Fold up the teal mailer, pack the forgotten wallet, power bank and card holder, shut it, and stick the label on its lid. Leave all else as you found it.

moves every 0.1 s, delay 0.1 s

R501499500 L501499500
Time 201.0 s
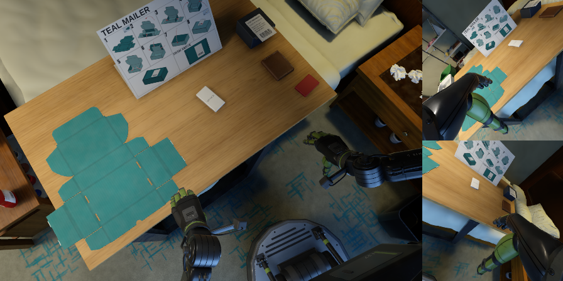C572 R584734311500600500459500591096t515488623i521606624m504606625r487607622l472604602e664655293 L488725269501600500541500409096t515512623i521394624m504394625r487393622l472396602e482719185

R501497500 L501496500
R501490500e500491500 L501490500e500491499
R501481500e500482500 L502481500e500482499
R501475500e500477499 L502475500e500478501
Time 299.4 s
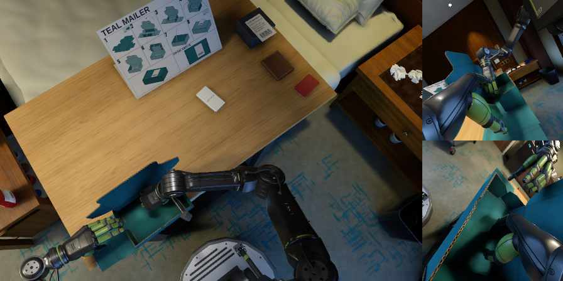C572 R455773283506597524414517452039t515519624i521571625m504575625r487575622l472577609e544735291 L418759250558578525439562450096t515512623i521394624m504394626r488393622l472399604e400727161

Ri502524501 L495500507t500490502i500508502m500506500r500506500l500506503
Ri502525500 L505499489501499501500t500482502i500516502m500512500r500512500l500511505
L514499469502498501500i500514501m500511500r500512500l500511504
Ri502526500 L518500459503497501500t500488500i500510499m500511500r500512500l500511502e500488446
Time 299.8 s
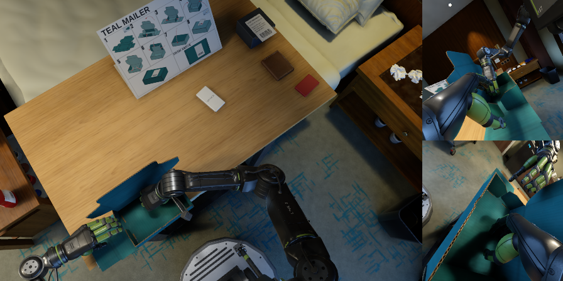C572 R455773283506597524414517452039t515519624i521571625m504575625r487575622l472577609e544735291 L419759248557578526439561450080t515499625i521406626m504402626r488402622l472407608e400727161

Ri501526500 L519499458503496501500t500489500i500508500m500511500r500512500l500513501
L518500458503496501500t500487500i500511500m500512500r500512500l500511500
Ri502527500 L513501460504496501500i500512500m500512500r500512500l500505500
L493505469504496501500t500497500i500510500m500511500r500510500l500502500
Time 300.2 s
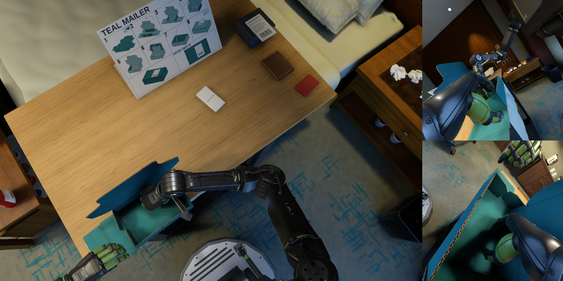C572 R455773283506597524414517452040t515519624i521572625m504575625r487575622l472577609e544735292 L426759230553578533440562449053t515485625i521418626m504416626r488417622l472422609e401720138

L473509478504497501500t500498500m500505500r500505500
L461512486504497500500t500501500i500501500m500501500r500503500
L459514492503497501500t500493499i500504499m500501499
L466523499502498501500t500498500i500500499m500502500
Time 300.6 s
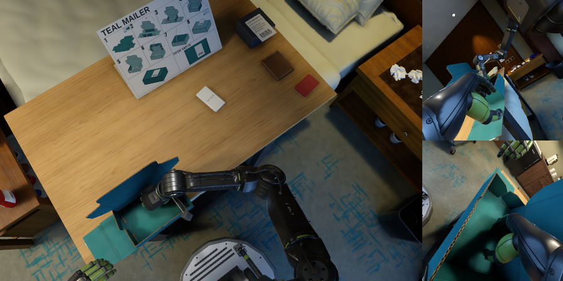C572 R455773283506597525414517452040t515519624i521573625m504575625r487575622l472577609e544735292 L415763221550577541442564450043t515482625i521425626m504423626r488424622l472423609e403716130

L478531506t500496499i500502499e505532518
L496531516t500502500i500498500e509538519
L510524524m500501500e508531518
L514505521
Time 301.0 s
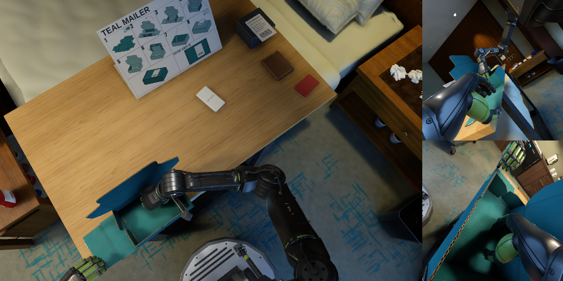C572 R455773283506597525414518452040t515519624i521573625m504575625r487575622l472577609e544735292 L408775224549576543442565450039t515479624i521427625m504425626r488425622l472423609e405727136

L510487514r500503500l500502500
L503477511500499500500t500494499i500502500m500502499r500506500l500506500
L498474511t501487498i500506500m500504499
L496474513501500499500t501477494i500511498m500506498
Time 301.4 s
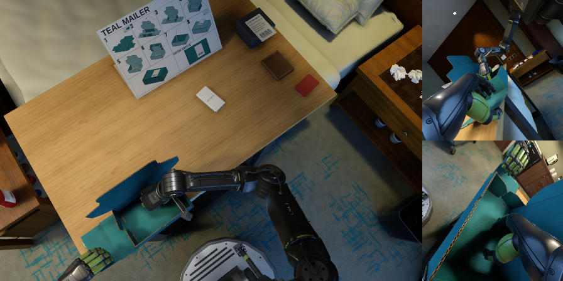C572 R455773283506597525414518452040t515519624i521573625m504575625r487575622l472577609e544735292 L411770230549576543443565450037t516479624i521427625m504427625r488429622l472427609e405729138

L496475516501501498500t501477494i499511498m500506499
L498476519502501498500t501481494i499509498m500504499
L500478520502502497500t501488496i500506498m500505499r500501500l500501500
L503479521502503497500t498518505i501493502m500499501
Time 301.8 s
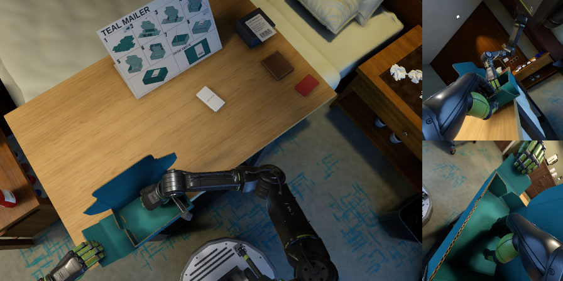C572 R455773283506597524414518452040t515519624i521573625m504575625r487575622l472577609e544735292 L410759237551574544444567452005t517456618i520439623m504433624r488431622l472429609e403729142

L507480521503503496500t497525507m500498502
L512481520504502495500t497526506i500492503
Ri502527500 L516484518504501495500t498515502e504511511
L511490512503500496500
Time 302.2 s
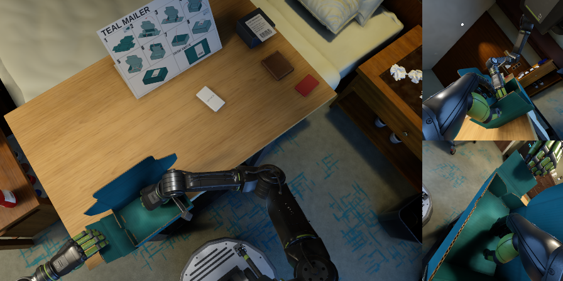C572 R455773283506597524414517452040t515519624i521573625m504575625r487575622l472577609e544735292 L415750245558568545446573458035t515482625i521431625m504432625r488431622l472429609e403731150

L504497505t499501500i500501500
Lt500497500
Lt500494500
Lt500492500
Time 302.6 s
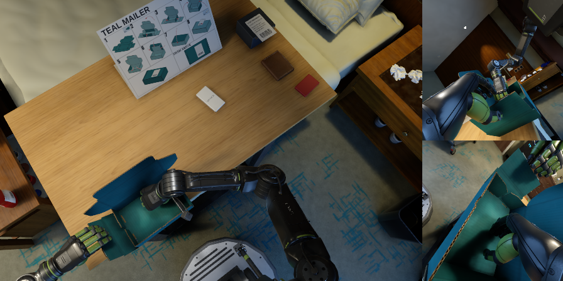C572 R455773283506597524414517452040t515519624i521573625m504575625r487575622l472577609e544735292 L417748247559566547448575459039t514485625i521432626m504432625r488431622l472429609e404733152

Lt500491500
Lt500491499
L499501502t501492499
Lt501493499
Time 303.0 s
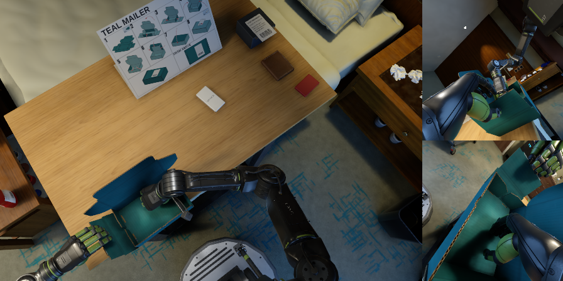C572 R455773283506597524414517452040t515519624i521573625m504575625r487575622l472577609e544735292 L417749247559566547448575459031t514478625i521432626m504432625r488431622l472429609e404733152

Lt501494499
hold
Lt500496499
Lt500497499
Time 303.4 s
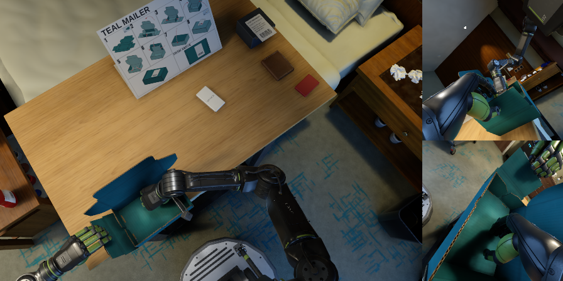C572 R455773283506597524414517452040t515519624i521573625m504575625r487575622l472577609e544735292 L416749248559566547448575459027t515473625i521432626m504432625r488431622l472429609e404733152

L503498504501500499500t500499499i500499500r500499500l500499500
L511495510503500497500
L518493515504500495500t500501499m500499500r500498500l500498500e508515509
Ri501527500 L522494518504500494500t500501500e512521512
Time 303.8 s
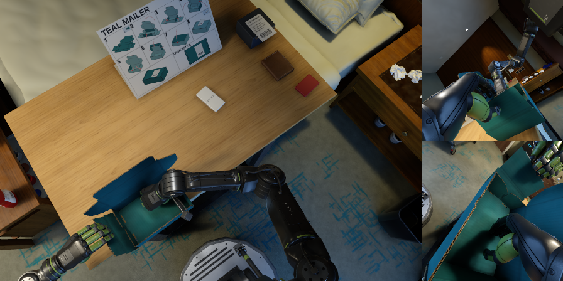C572 R455773283506597524414517452040t515519624i521573625m504575625r487575622l472577609e544735292 L420747250561563549451578461027t515473624i521431626m504432625r488431622l472429609e404734153

L521497517505500493500i500501500r500501500l500501500e513522513
L519500515507501493500l500501500
L517504513505501497500t500499500i500503499m500501500r500504500l500504500
Ri502527500 L514507511501501504500t500493499i500506499m500503499
